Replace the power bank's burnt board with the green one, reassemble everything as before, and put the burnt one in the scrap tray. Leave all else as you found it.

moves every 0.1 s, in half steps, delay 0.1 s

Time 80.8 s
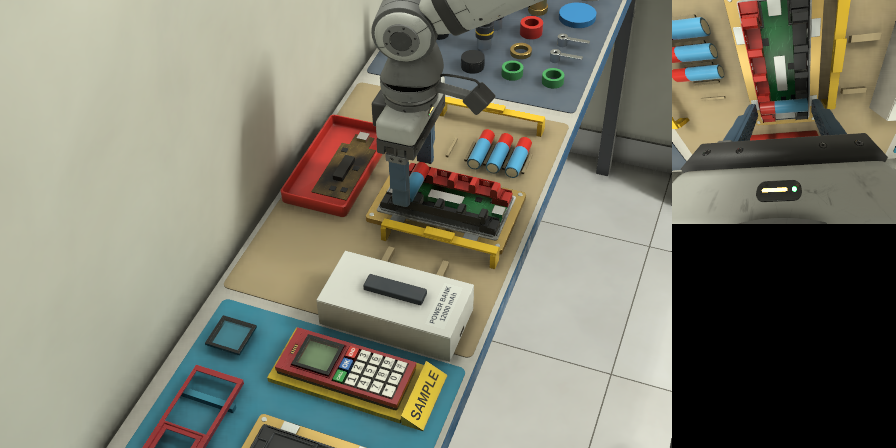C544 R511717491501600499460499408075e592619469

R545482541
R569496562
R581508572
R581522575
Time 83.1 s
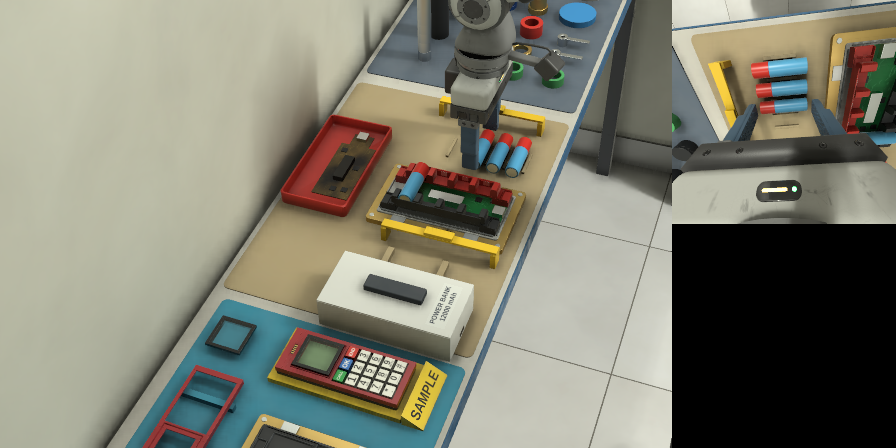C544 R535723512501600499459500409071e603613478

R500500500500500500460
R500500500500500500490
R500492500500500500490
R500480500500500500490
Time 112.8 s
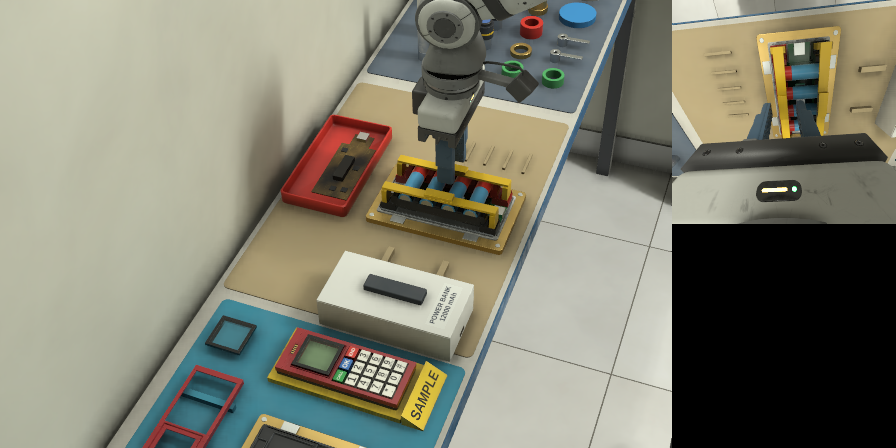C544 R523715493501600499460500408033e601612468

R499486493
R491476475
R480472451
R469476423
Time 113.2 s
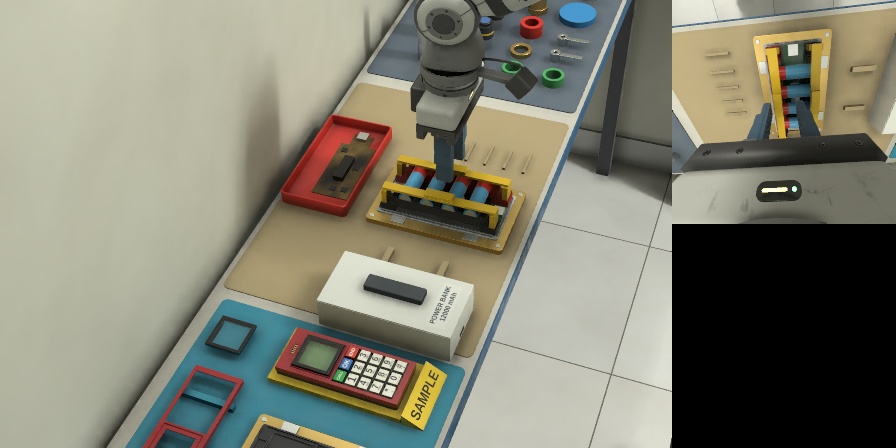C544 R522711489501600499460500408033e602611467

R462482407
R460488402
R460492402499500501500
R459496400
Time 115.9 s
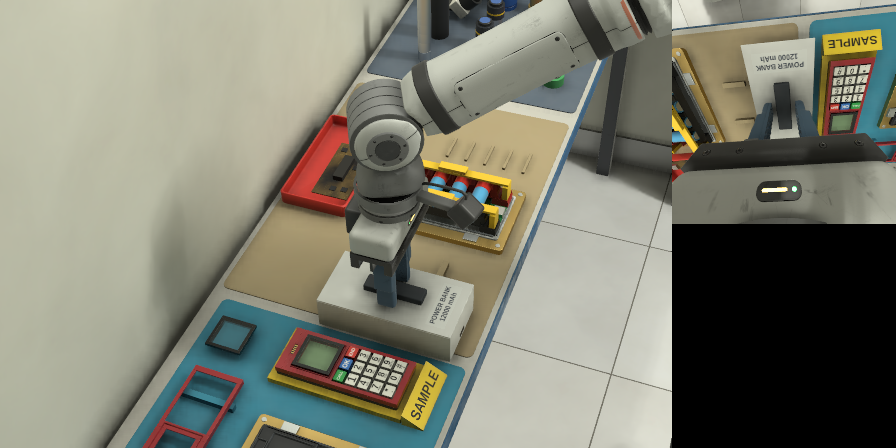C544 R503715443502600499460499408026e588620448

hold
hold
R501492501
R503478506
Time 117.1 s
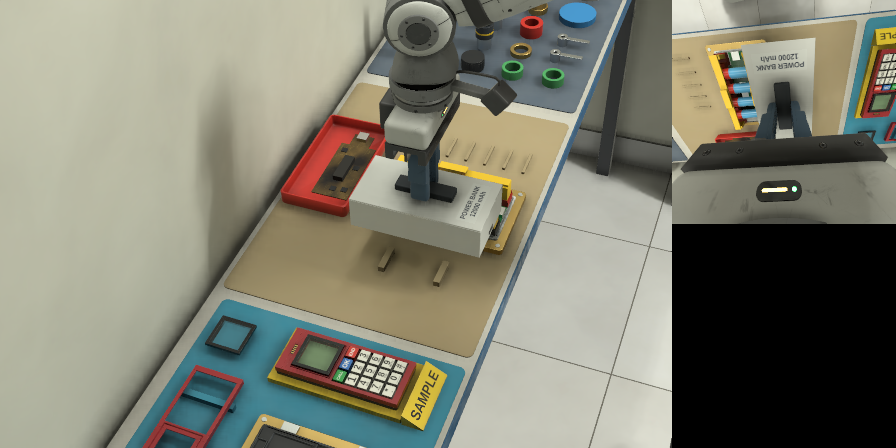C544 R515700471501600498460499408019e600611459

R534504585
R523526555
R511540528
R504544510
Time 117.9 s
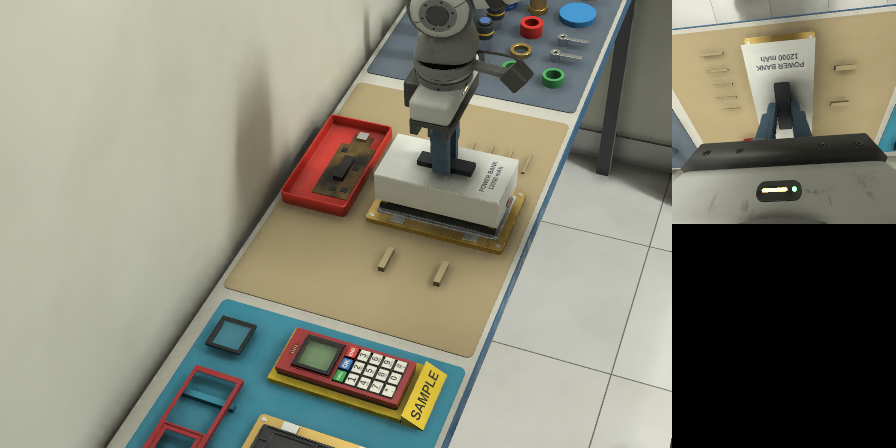C544 R521707487502600498460499408019e602611466

hold
R499504499
R499508499
R499516499
R500518500
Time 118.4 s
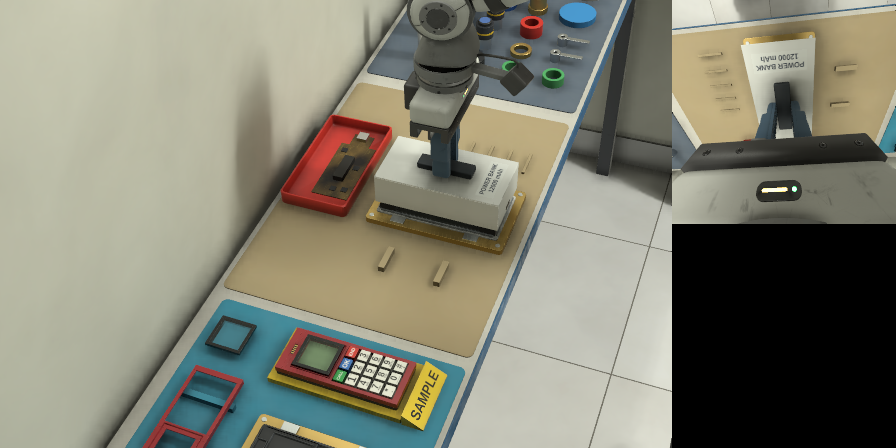C544 R521708487502600498460499408019e602611466

R500518500
R500514500
hold
R500502500
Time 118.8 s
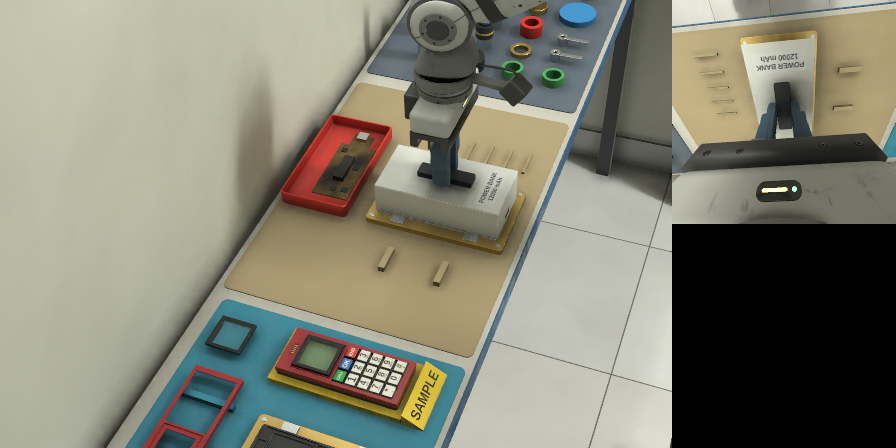C544 R521712487502600498460499408019e601612466

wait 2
R500510500
R500518500
R500526500
R500532500
R500532500
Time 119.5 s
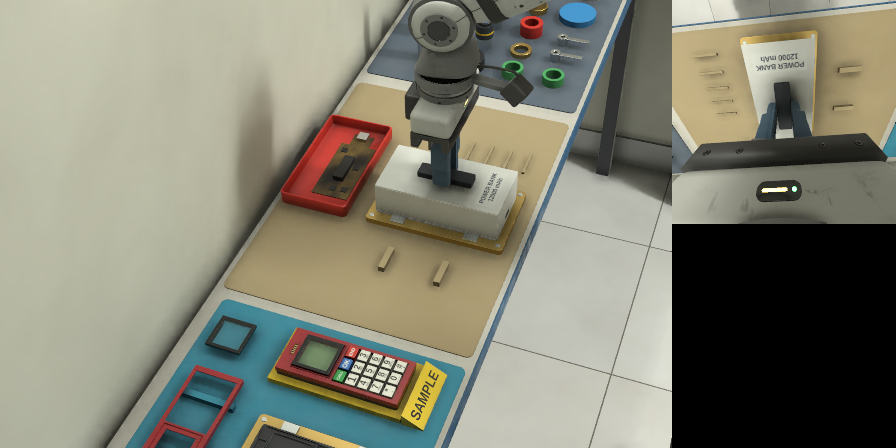C544 R521712487501600498460499408019e600612466

hold
R500522500
R500512500
R500504500
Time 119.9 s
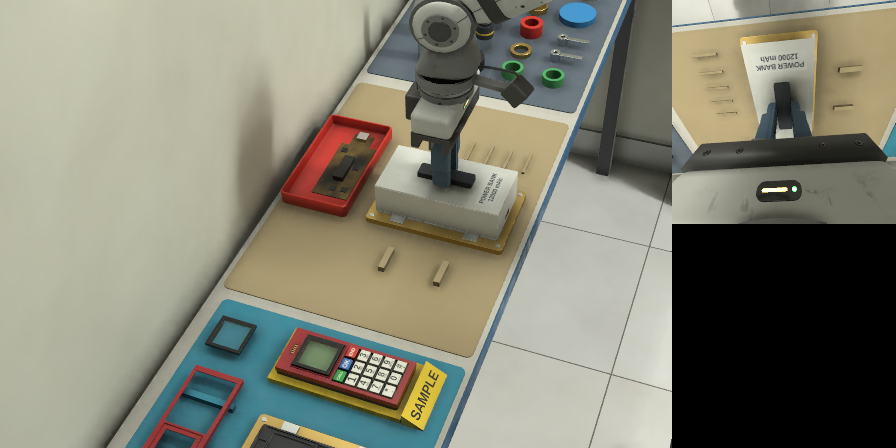C544 R521712487501600499460499408019e601612466

R500498500
R500496500
hold
hold
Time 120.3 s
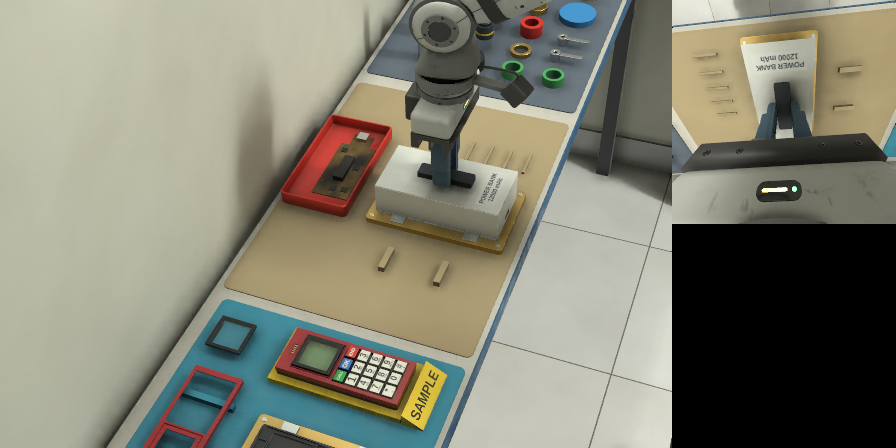C544 R521712487501600499460499408019e601612466

R500496500499498499521
hold
hold
hold
hold
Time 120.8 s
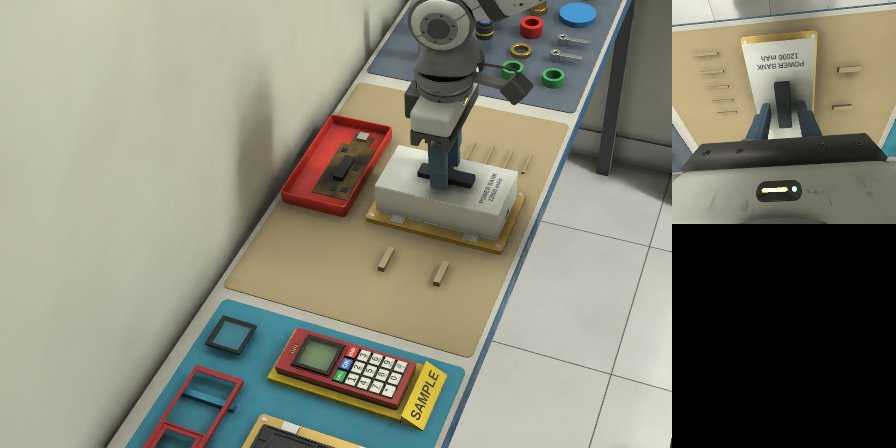C544 R521711487501600498460499408040e601611466

hold
R501492499
R503478497
R509454495
R516426494
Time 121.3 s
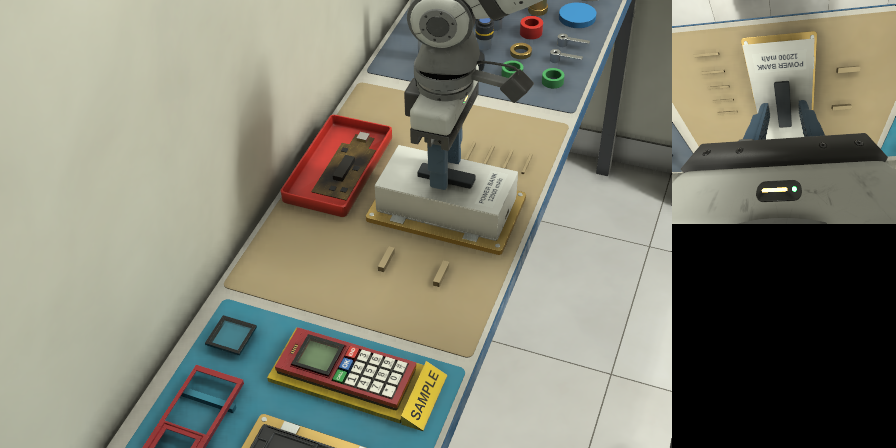C544 R521710486502600498461499408040e602611466

R522406491
R522398491
R519412491
R513436494501502499500
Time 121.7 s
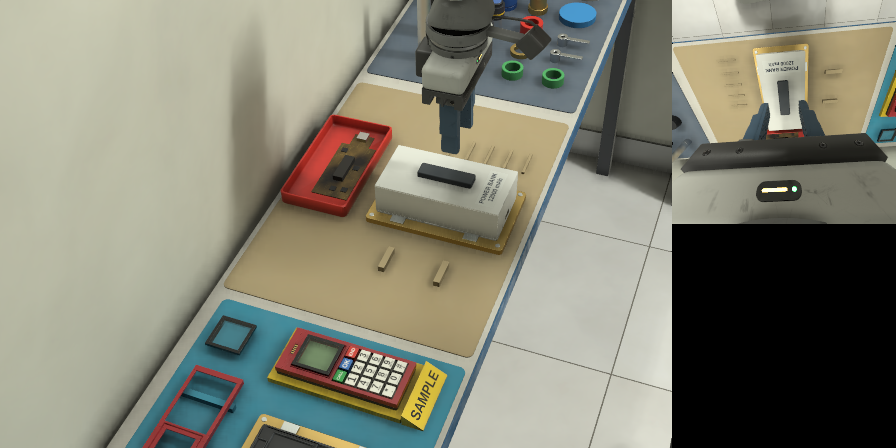C544 R525693485501600498461499408040e610606464

R509464498
hold
hold
hold
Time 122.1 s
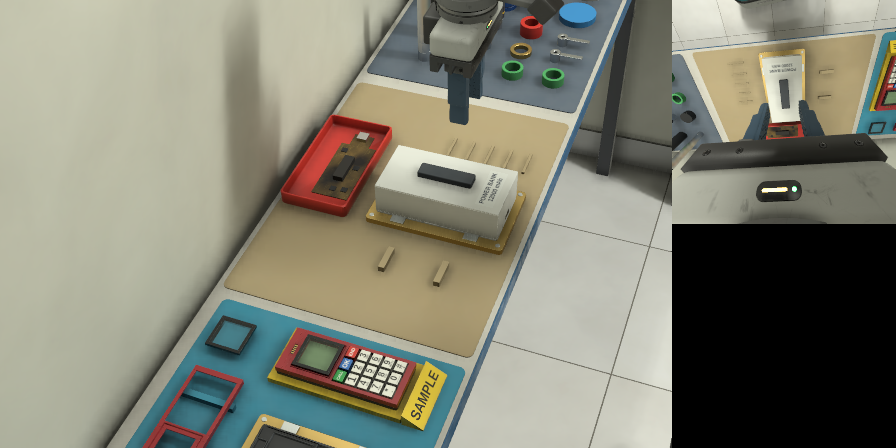C544 R526684484502600499460500408040e613604462

hold
hold
hold
hold
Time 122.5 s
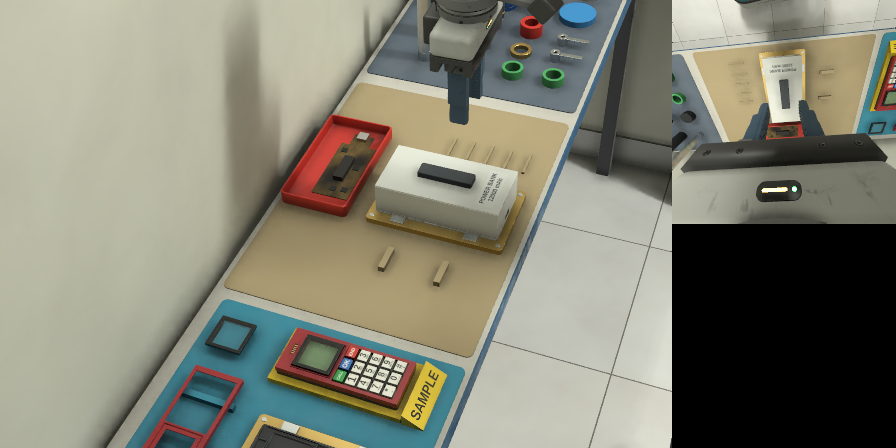C544 R526684484502600499460500408040e613604462

hold
hold
hold
hold
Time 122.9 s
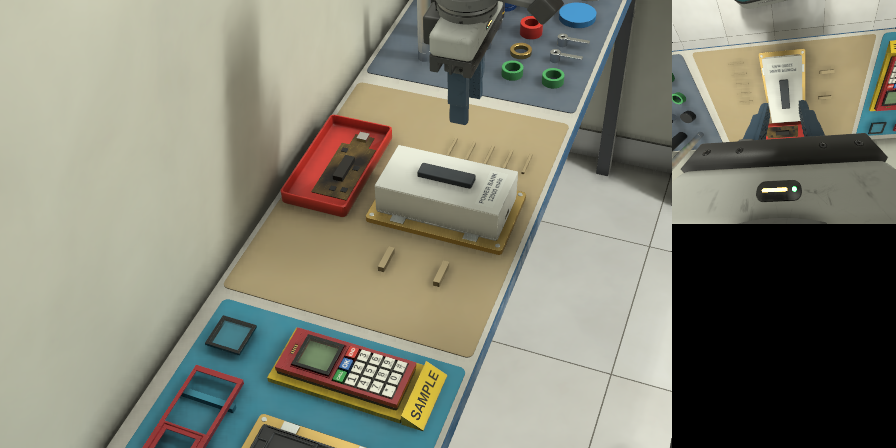C544 R526684484502600499460500408040e613604462

done
